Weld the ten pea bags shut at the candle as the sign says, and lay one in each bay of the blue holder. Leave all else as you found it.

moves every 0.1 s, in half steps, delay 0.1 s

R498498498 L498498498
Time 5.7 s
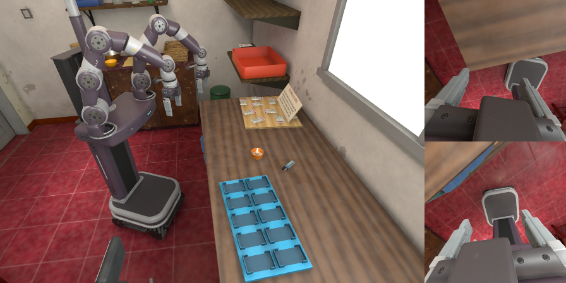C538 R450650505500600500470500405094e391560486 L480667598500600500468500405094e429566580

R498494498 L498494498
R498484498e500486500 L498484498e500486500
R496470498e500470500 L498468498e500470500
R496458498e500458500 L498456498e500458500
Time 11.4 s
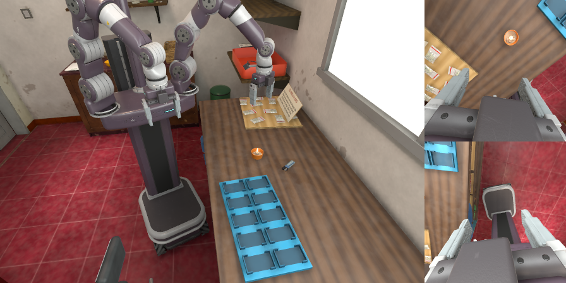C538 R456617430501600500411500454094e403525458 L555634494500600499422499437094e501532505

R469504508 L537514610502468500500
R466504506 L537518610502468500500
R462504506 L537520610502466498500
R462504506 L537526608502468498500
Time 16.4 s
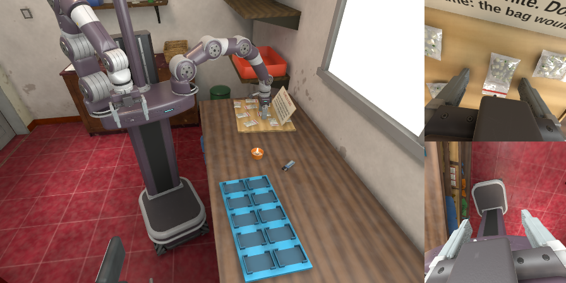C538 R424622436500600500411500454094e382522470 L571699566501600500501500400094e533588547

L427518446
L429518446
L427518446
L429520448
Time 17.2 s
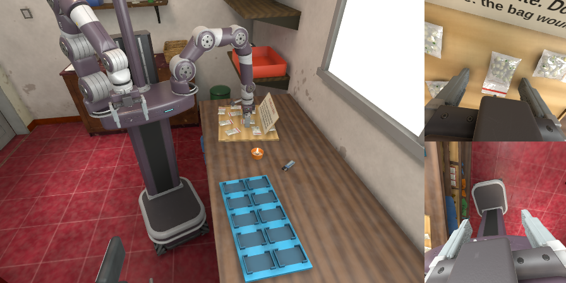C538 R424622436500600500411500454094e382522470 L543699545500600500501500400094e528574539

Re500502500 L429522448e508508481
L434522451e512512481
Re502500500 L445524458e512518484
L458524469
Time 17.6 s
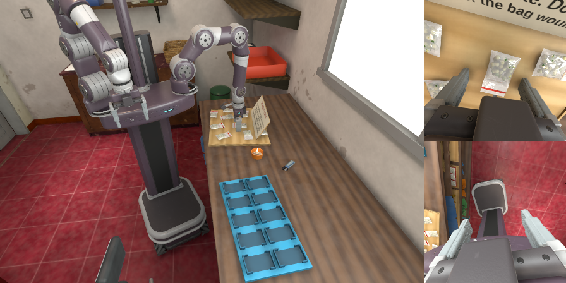C538 R424622436500600500411500454094e382522470 L530699535500600500501500400094e528572535

L469524477
L474506483
L485472490
L496456496
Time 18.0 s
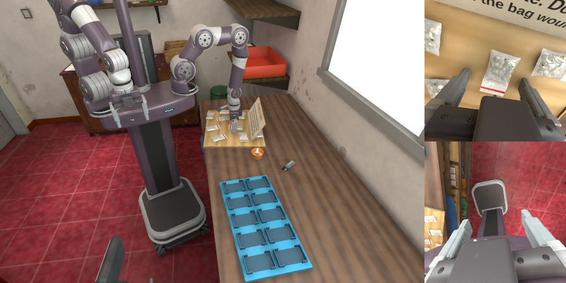C538 R424622436500600500411500454094e382522470 L525698531500600500501500400094e528572532

L498466500
hold
hold
hold
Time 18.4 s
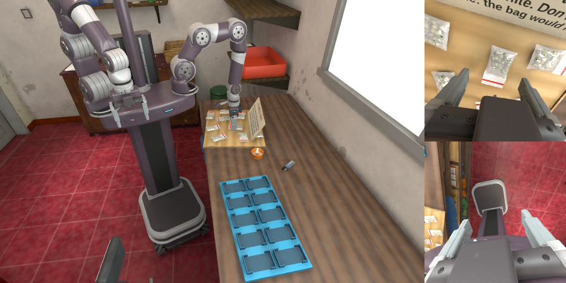C538 R424622436500600500411500454094e382522470 L525693531500600500501500400094e525566531

hold
L500492502500484500460
L501484506500470500500
L506480515500462500500
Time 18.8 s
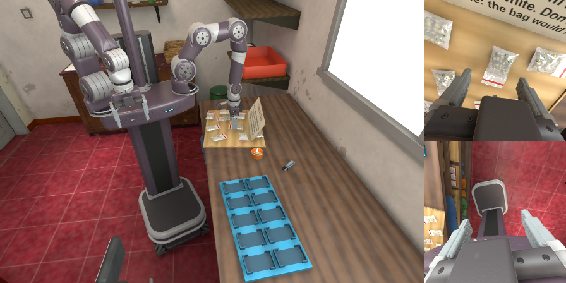C538 R424622436500600500411500454094e382522470 L525692532500600500509500400071e525565532

L511482525500462500500
L514486533500462500500
L514490535502462500500
L516494536502462500500
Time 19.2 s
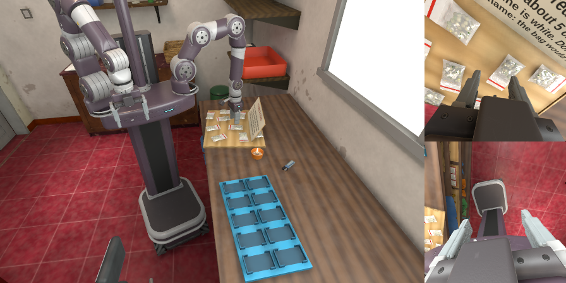C538 R424622436500600500411500454094e382522470 L528689537500600500535500406054e523562535

L516498536500462500500
L516500536500462500500
L514500537500462500500
L514502537500464500500
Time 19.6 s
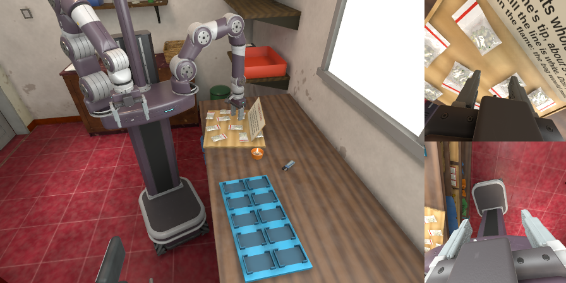C538 R424622436500600500411500454094e382522470 L531689545500600500560500420054e522562540

L515502539502464500500
L515502539502462500500
L514502537502462500500
L516504536502462500500
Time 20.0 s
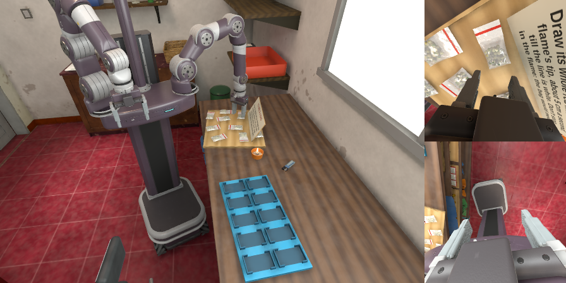C538 R424622436500600500411500454094e382522470 L535689553499600500579500439054e523563546

L516508536500462500500
L514510533500462498500
L511510527502462498500
L506510517502462500500
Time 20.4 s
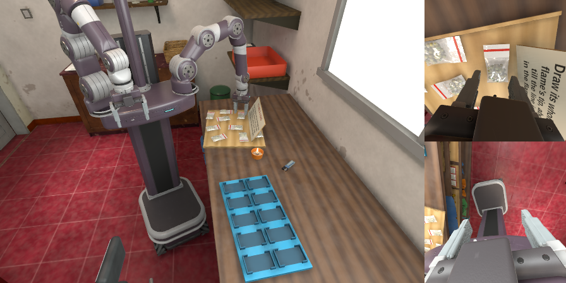C538 R424622436500600500411500454094e382522470 L538692561500600500593500464054e523566550

L503510508500466500500
L500506502500478500500
hold
hold
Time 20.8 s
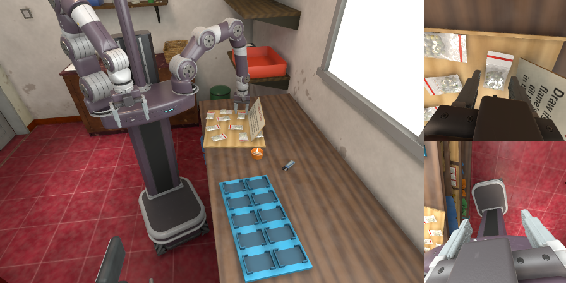C538 R424622436500600500411500454094e382522470 L539693562500600500599500483054e523569552

L500498498
hold
L499502494500502500500
L501508490500504500500
L501518492
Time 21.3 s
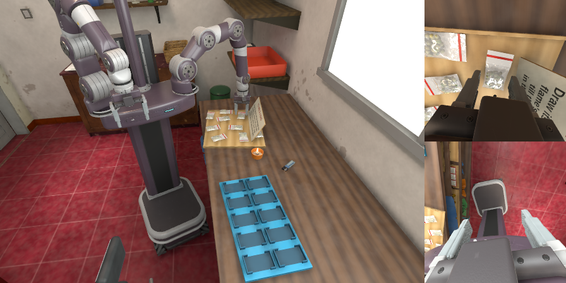C538 R424622436500600500411500454094e382522470 L539694562500600500598500482054e523569552

L500524496
L498518498
L498506498
hold
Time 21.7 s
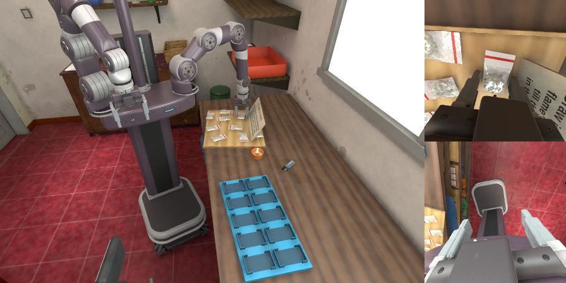C538 R424622436500600500411500454094e382522470 L539698561499600500598501481054e525573552

L500498498500500498480
hold
hold
L498498500
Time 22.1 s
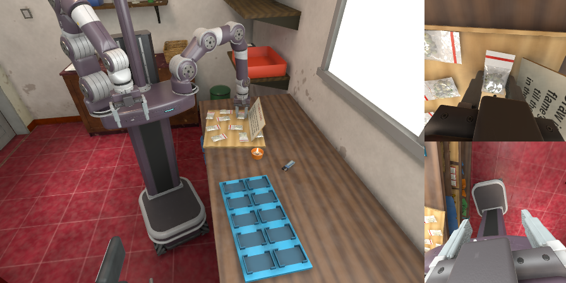C538 R424622436500600500411500454094e382522470 L539698561500600500598500481042e525573552

L498494500
L498480500
L498466496500502500500
L494458481502514500494
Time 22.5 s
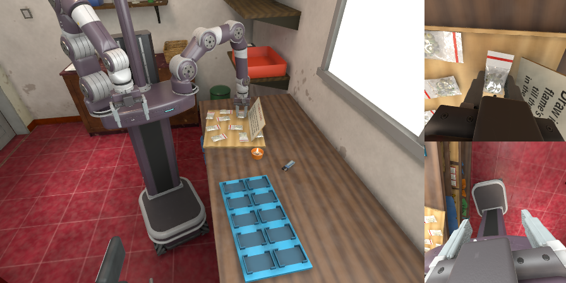C538 R424622436500600500411500454094e382522470 L539696561500600500598500481039e524571552

L489456461502526500500
L482466434500532500500
L477480410498534502500
L478492396498534502500
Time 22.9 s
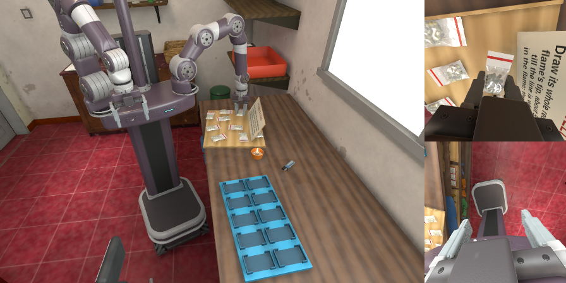C538 R424622436500600500411500454094e382522470 L537688551501600500593500464038e523563545

Re498500500 L482498393500534500500e509494422
Re502500500 L484500393500534500500e498500414
Re502498500 L487500391500534500500e489502409
L493498390500534500500e493500404
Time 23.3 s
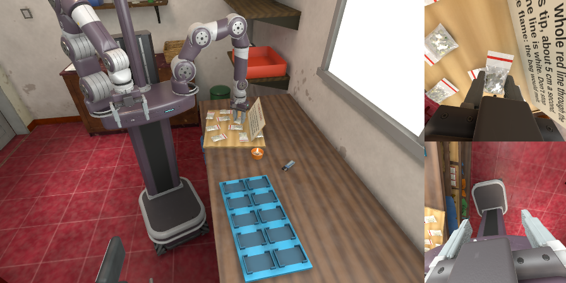C538 R424622436500600500411500454094e382522470 L533688530500600500582500442038e525561530

Re500498500 L497498390500534500500e485502405
Re502498500 L504498393500534502500e477504408
L510498394500534502500e476504412
L514498394500534500500e482504416
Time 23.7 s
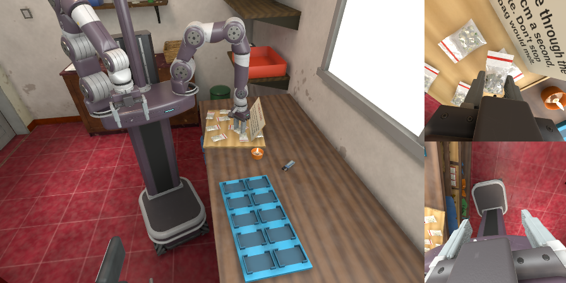C538 R424622436500600500411500454094e382521470 L533688507500600500565500424038e523561510

Re498500502 L516498393498534498500e487506421
L515498402498534500500
L516500416498534500500
L513500438498534500500
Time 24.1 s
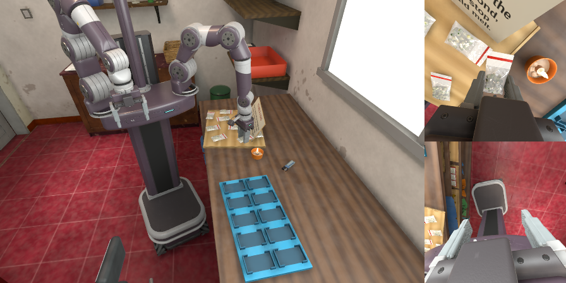C538 R424622436500600500411500454094e382522470 L536688487500600501544501410038e520562494

L511500456498532500500
L505500477500520500500
hold
hold
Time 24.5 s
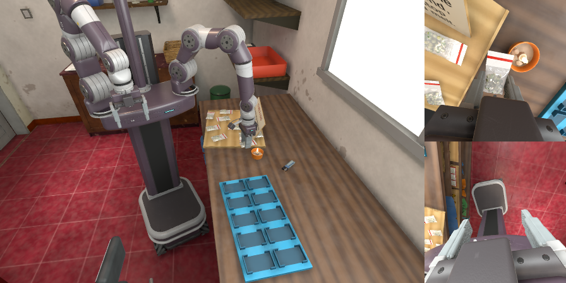C538 R424622436500600500411500454094e382522470 L538688479500600501527501404038e519564488

L498498500498500500500
hold
hold
L505500489
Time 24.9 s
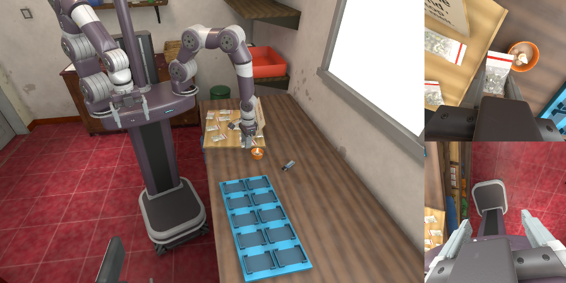C538 R424622436500600500411500454094e382522470 L538688479500600500527500404038e519564488

L511502477
L511500473502500498500
L507498475
L503498477
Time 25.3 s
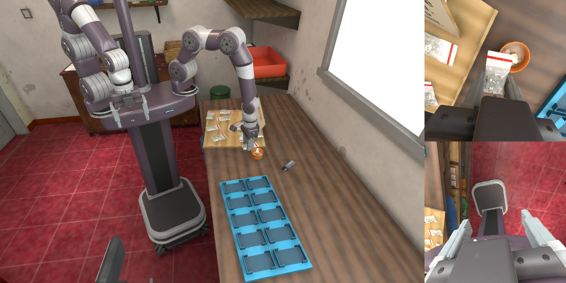C538 R424622436500600500411500454094e382522470 L540689474500600501527500404038e519565485

L505498477
L505498477498500500500
L505498477
L505498477
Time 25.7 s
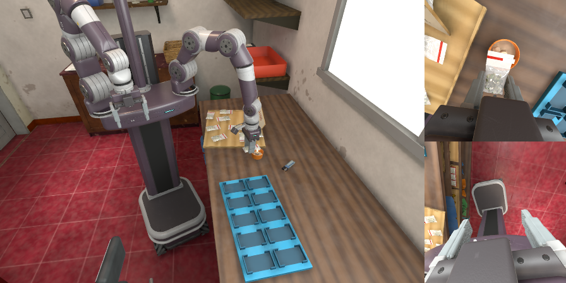C538 R424622436500600500411500454094e382522470 L541689470500600500527500404038e519566483

L505498477
L505498477
L505498477
L504498479
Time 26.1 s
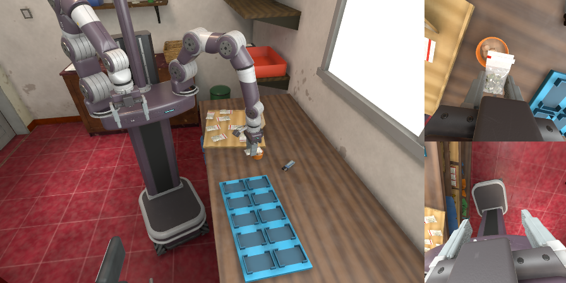C538 R424622436500600500411500454094e382522470 L543689465500600500527500404038e519567480

L505496477
L505494471
L504494461
L501494441500502500500
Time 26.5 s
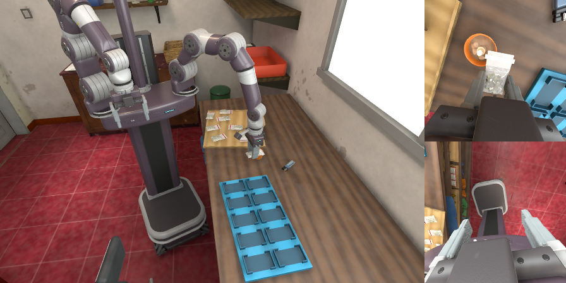C538 R424622436500600500411500454094e382522470 L544688459500600500527500404038e518568477

L495496422500504500500
L485498409500506500500
L475498402
L464498399498504500500
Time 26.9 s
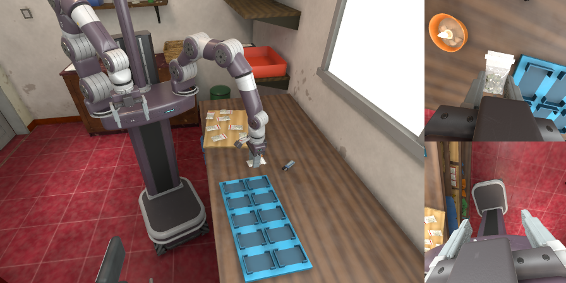C538 R424622436500600500411500454094e382522470 L543688442500600501524501403038e515571469

L458496400498504500500
L454498403498506500500
L450498403498506500500
L447498406
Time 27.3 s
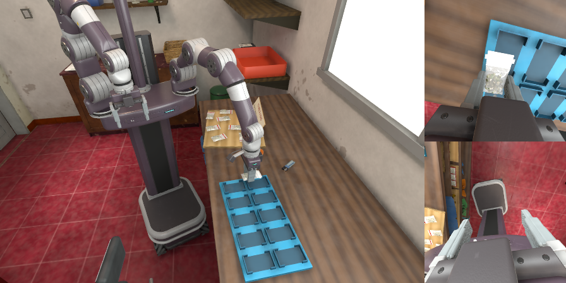C538 R424622436500600500411500454094e382522470 L534688421500600501521501402038e509576458

L447498410498504500500
L450502419498504500500
L456506433498504500500
L466510452
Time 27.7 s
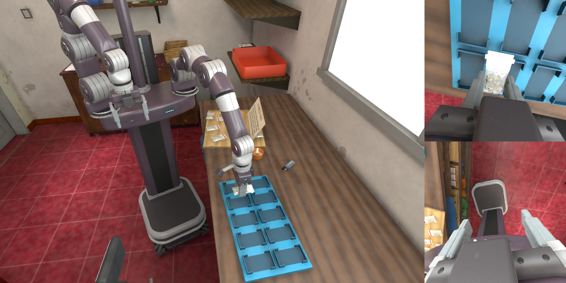C538 R424622436500600500411500454094e382522470 L524689403500600501519501402038e501583449

L478512468498502500500
L490508485
hold
hold
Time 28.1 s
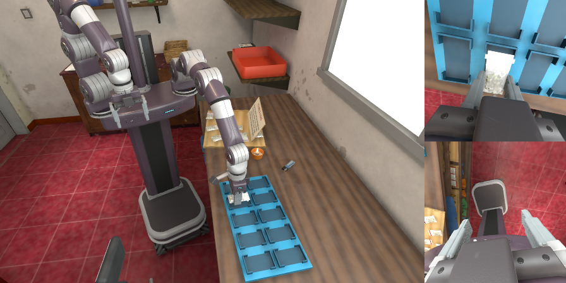C538 R424622436500600500411500454094e382522470 L520691397500600500517500402038e497588445

hold
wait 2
L500500504
hold
hold
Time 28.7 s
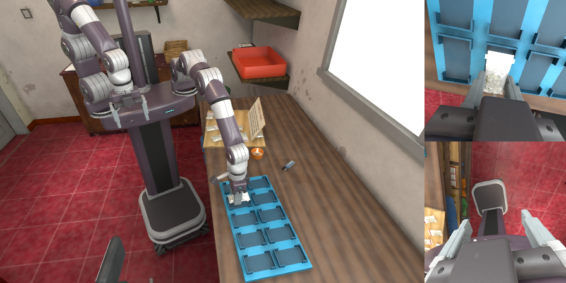C538 R424622436500600500411500454094e382522470 L520691397500600500517500402038e497588445

hold
L500512500
L502524500
L502528500
L500522500500500500516
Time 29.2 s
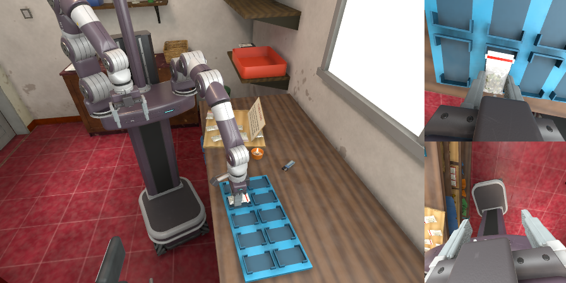C538 R424622436500600500411500454094e382522470 L521694397500600500518500402038e498591445

L500512500
hold
hold
L498494502
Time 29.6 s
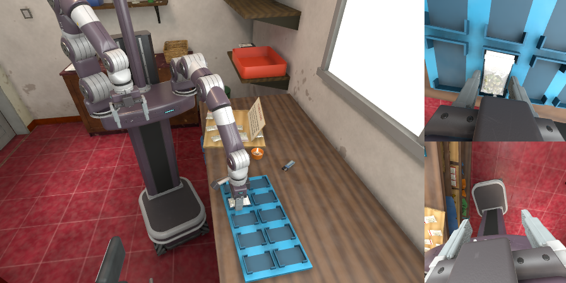C538 R424622436500600500411500454094e382522470 L521697397500600501518501402054e498594444

L498480502
L498464504
L499458522
L498460549500502500500
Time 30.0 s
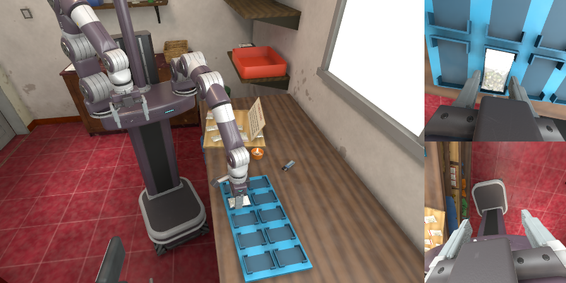C538 R424622436500600500411500454094e382522470 L521694397500600500517500402054e498590445

L497474577500504500500
L495486599500504500500
L495494611500504500500
L495498613500506500500
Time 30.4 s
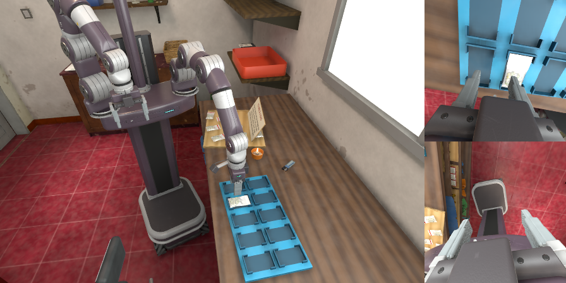C538 R424622436500600500411500454094e382522470 L520688411500600500515500401054e499577451

L495500615502506500500
L495500613502506500500
L495498613
L495498613502504500500
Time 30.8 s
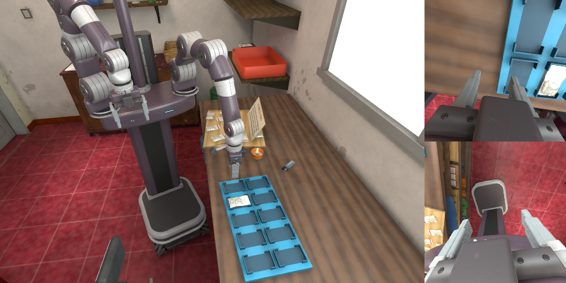C538 R424622436500600500411500454094e382522470 L520688435500600499511499401054e501568461

L495500613502506500500
L495500615502506500500
L495500615502506500500
Re500498500 L495500613e520490564
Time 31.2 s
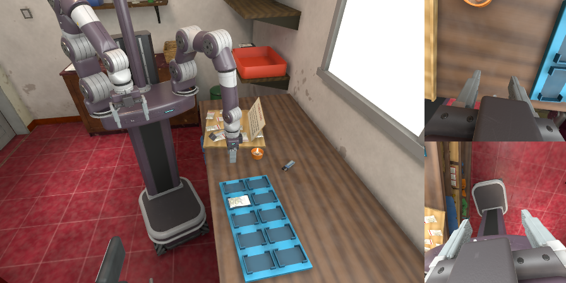C538 R424622436500600500411500454094e382522470 L519688458500600499508499400054e506563472

L495500613502504502500e518494570
L495498613500506502500e525494576
L495498611500506500500
L497498613502506500500
